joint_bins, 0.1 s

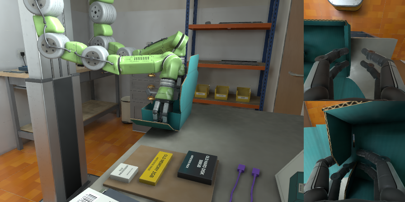R joints -20 8 54 31 25 -125 -29, 541 -113 866, -1 -34 -94, 0 94 -34, 15, tips 18 -19 146, 18 12 142, -18 13 142, -18 -3 146. L joints -8 0 58 53 58 -144 -24, 535 129 937, 1 -1 -100, 0 100 -1, 29, tips 18 24 147, 18 -21 144, -18 -21 145, -18 24 147. Torso joints 747. Base. Camera 806 -889 1189, -36 90 -27, 93 37 1

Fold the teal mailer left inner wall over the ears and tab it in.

128 128 128 128 128 128 128 45 128 128 128 128 128 128 128 128 128 128 128 128 128 128 128 129 127 128 128 66 128 128 128 128 127 128 128 128 128 128 128 128 128 128 128 128
